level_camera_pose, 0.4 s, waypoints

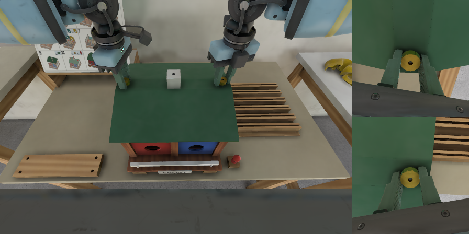R 144 312 352, 0 100 1, 96 0 28, 26. L -157 314 349, -2 100 0, -18 0 -98, 26. Base. Head 0 56. Camera 1315, 0 82 57, 100 0 0
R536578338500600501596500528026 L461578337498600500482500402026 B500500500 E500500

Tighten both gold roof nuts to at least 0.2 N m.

R536578338500600501579501439000 L461578337499600500411499455000
